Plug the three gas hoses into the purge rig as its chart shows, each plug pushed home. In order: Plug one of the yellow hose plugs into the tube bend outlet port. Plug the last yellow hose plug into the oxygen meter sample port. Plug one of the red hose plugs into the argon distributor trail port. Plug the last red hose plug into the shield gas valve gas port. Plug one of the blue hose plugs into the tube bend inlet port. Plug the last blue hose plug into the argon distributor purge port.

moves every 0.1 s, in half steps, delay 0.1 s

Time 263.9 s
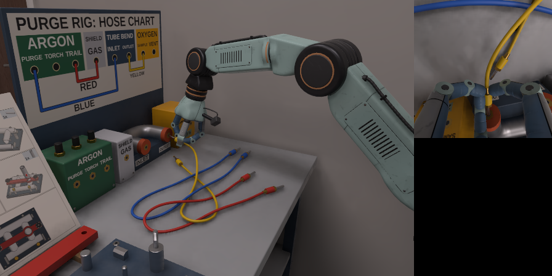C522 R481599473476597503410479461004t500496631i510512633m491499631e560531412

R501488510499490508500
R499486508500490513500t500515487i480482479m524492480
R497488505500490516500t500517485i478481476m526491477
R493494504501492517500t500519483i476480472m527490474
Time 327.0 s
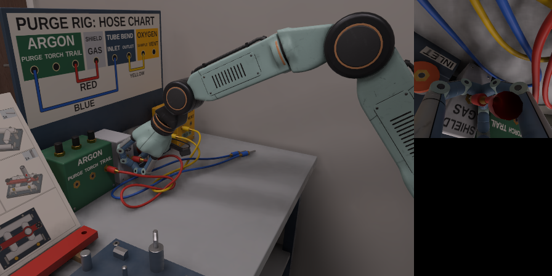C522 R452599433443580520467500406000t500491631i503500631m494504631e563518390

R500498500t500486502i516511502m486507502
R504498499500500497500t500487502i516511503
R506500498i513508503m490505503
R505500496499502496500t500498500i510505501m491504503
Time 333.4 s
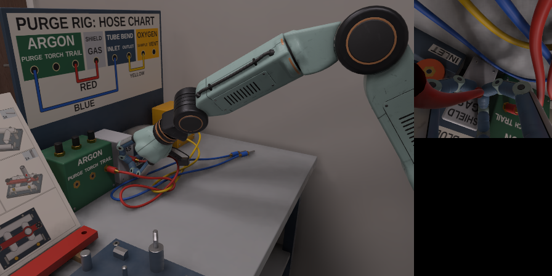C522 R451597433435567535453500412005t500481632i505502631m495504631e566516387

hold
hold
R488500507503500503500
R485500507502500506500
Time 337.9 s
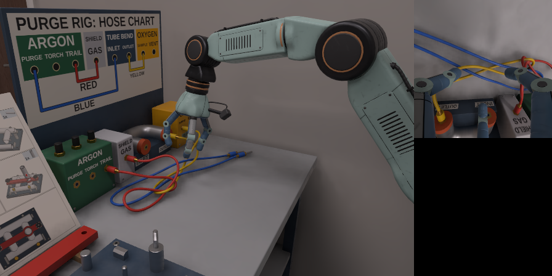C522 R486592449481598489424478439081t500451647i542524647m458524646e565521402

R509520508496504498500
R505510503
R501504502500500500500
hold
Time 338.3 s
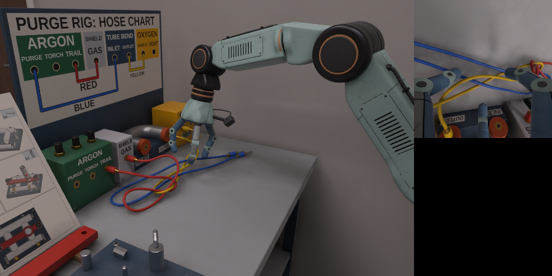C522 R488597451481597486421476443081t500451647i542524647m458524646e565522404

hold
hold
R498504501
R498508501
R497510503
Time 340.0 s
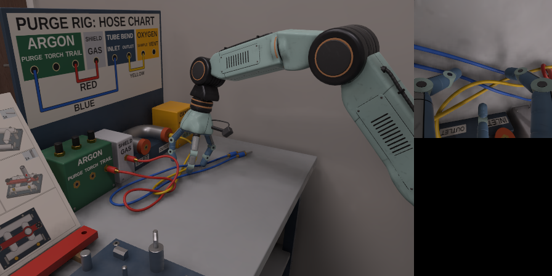C522 R487605452480597487421476444081t500452646i542524647m458524646e564524405

R500500500
R499498498
Rt500498500
Rt500498500
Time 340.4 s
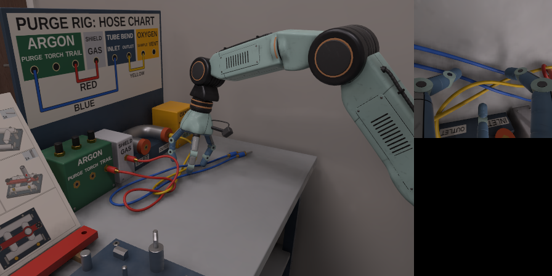C522 R487605452480597487421476444081t500452646i542524647m458524646e564524405

hold
hold
R510500502497498500500
R518500503
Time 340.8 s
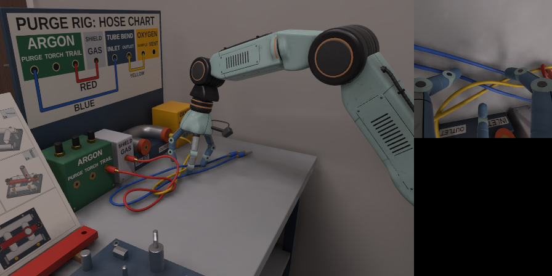C522 R487605452480597486421476443081t500451646i542524647m458524646e564524405

R525500505
R531498505
R533500511
R531500518t500501500
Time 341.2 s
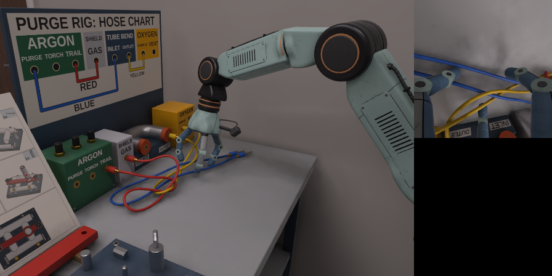C522 R493605454480597485421475443082t500450646i542524647m458524646e567522405

R528500521
R528500521
R528500521
R528500521
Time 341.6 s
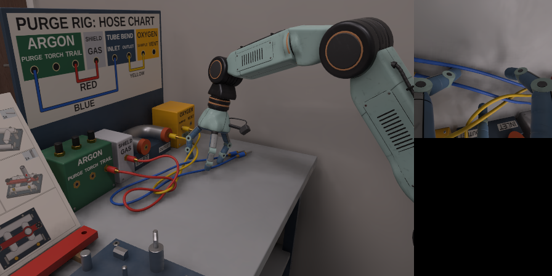C522 R500605458480597485421475443081t500451646i542524647m458524646e569521405

R528500521
R526500522
R528500521
R530502520m503496501
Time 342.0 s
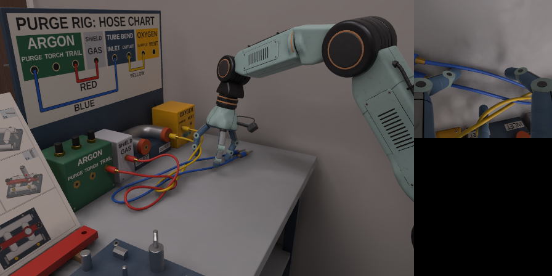C522 R505605463480597485422475443085t500451646i542524647m454528646e571520407

R534502516m506494501
R536500509m508490501
R529492504m511486501
R518484500m513483501
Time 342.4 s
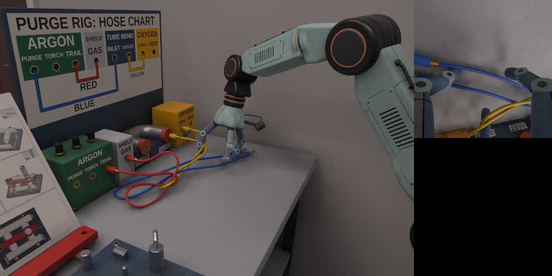C522 R511604465481597485422476442090t500451646i542524647m450536645e573519407

R511474501m515480501
R508468504m516479500
R508470504m516479499
R508476504m516479498
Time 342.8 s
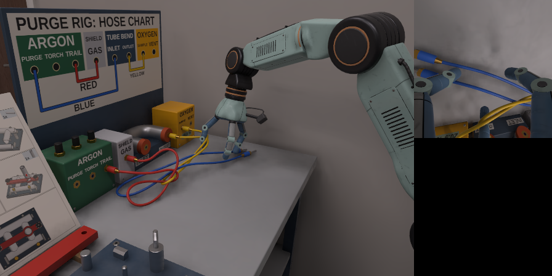C522 R511599465481597485422476442086t500451646i542524647m453530646e574518406

R508484504m516479498
R510492502
Rm515481498
Rm515481498
hold
Rm515481497
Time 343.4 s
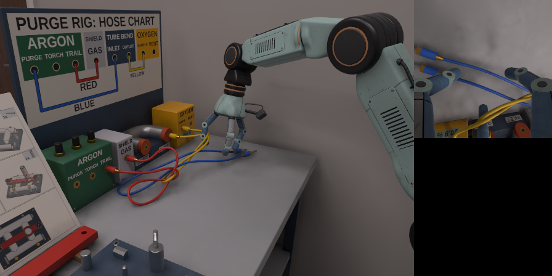C522 R511597465482597485422476442083t500451646i542524647m456526646e574519407

R510494502m515481497
R501494504509506505500m516481497
R490490506518506506500
R482478507524508506500
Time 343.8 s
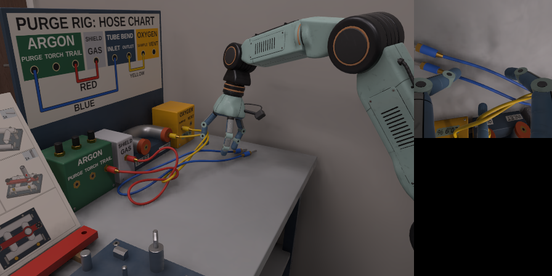C522 R509597466481598489422478441080t500451646i542524647m460522646e574518406

R479464510526510507500m510486498
R488450510525512505500m506489498
R498446507521514503500m502493499
R504450505515512503500m500494499
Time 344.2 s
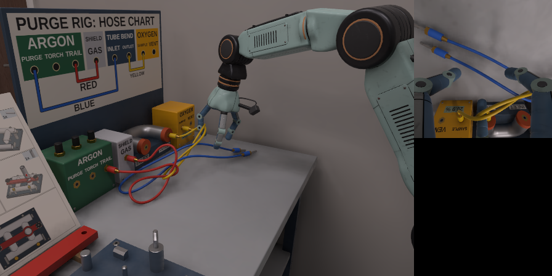C522 R505590468480598506420487442074t500451646i542524647m467517646e575515401

R508458504511510504500m499494499
R508472504m498494499
Rm498492499
Rm498492499
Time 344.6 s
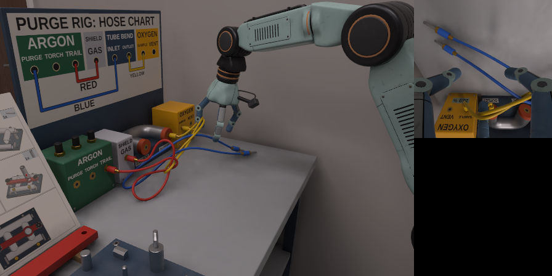C522 R505585469481598511417490445078t500451646i542524647m462523647e576514398

hold
Rm499491498
Rm499491498
Rm499491498
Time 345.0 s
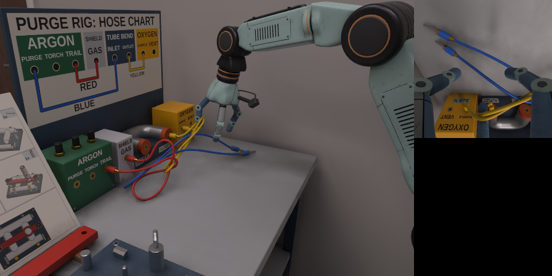C522 R505585469481598511417490445080t500451646i542524647m460524647e576514398

Rm499491498
hold
Rm499490498
R504490499t500488500i510506500m488496499
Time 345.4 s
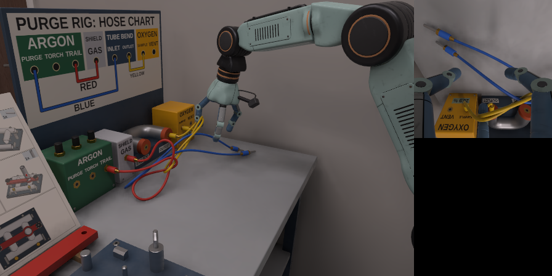C522 R505585469481598511417490445081t500451646i542524647m458525646e576514398

R502500496t500478500i520512500m475504499
R498510491504502505500t500479500m473506499
R493522488504502502500m476506497
R488530486503504500500t500496500m484505497
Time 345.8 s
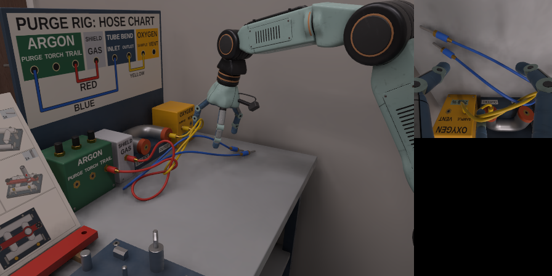C522 R505587467481597512417491445123t500430647i560535647m437530647e576513397

R487534482502502499500m500505500
R486530478500500497500m508504502
R484528474500502497500m510502502
R484524474
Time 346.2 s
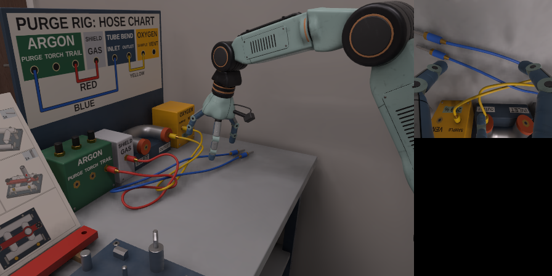C522 R502594463483598513416493446130t500428647i562536647m433536646e575514397

R488520479500500497500
R491512486
Rm501500500
hold
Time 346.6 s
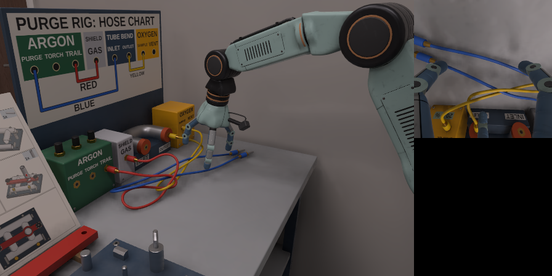C522 R499598459484598513416494446128t500428647i562536647m437536647e574514396

hold
R500500500
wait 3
R500494500t500511500i490494500m510494500
R501486502
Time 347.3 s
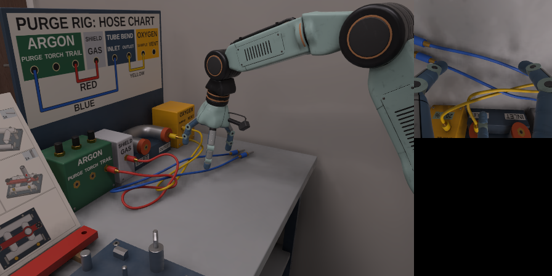C522 R499598459484598513416494446127t500428647i562536647m438536647e573514396

R503474503499502498500t500510500i490494500m510494500
R505464506499506498500t500505500i490494500m510494500
R512466511497514497500t500504500i490494500m510494500
R516470516496524495500t500504500i490494500m510494500
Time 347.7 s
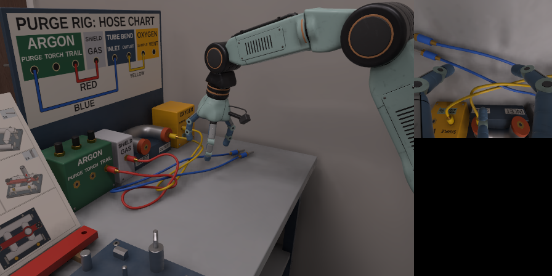C522 R500593460485598513415494448101t500440647i550529647m450529647e574514396

R515480518496530495500t500507500i490494498m510494498
R514490517496532498500t500508500i490494494m510494494
R516494516496534498500t500509499i490494490m510494490
R517496517496534498500t500508500i489494488m511494488
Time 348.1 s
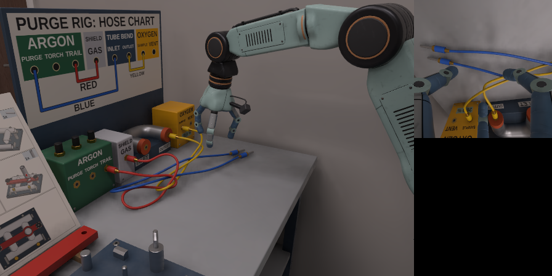C522 R504588463490599513406495467077t500447647i537521645m463521644e574515397

R517500517495534497500t500512493i490494491m510494491
R515500518495534497500t500512490i496498495m504498495
R515500518497532497500t500512488i497499499m503498499
R517500517497532497500t500511492i497499500m503499500
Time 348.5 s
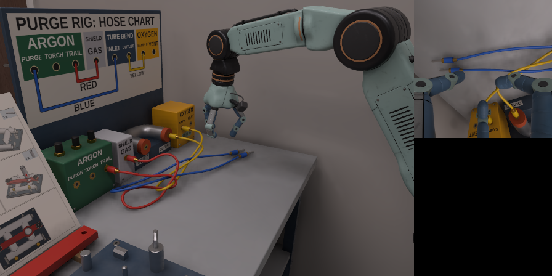C522 R507588467495599511400496493049t500461641i526515633m474515633e573516400

R517502517496534498500t500508496i499500500m501500500
R516502516496534501500t500504501i492495496m508496496
R516502516496532501500t500494503i499499500m501499500
R517502517496532498500t500499499
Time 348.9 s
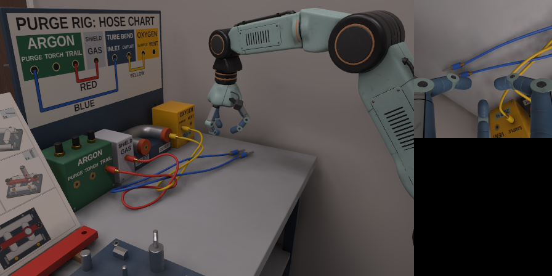C522 R511588471498600509402497518038t500472634i523514632m477514632e572518402

R514504517496534498500t500501497
R513506518496534501500t500504497
R514506517496532501500t500504498i498499499m502499499
R514508517496532501500t500502500i501500500m500501500
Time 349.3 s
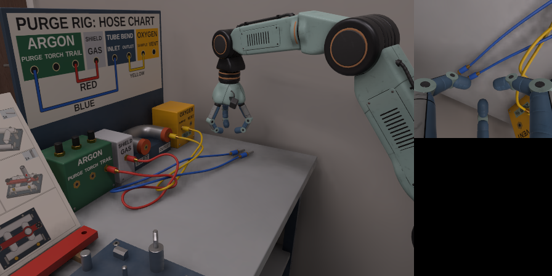C522 R515589475500600505411498545038t500472633i522513633m477513632e571520407

R513512518496534501500i501500500m499500500
R510516518496534501500
R507522518498532501500
R505530519498532501500
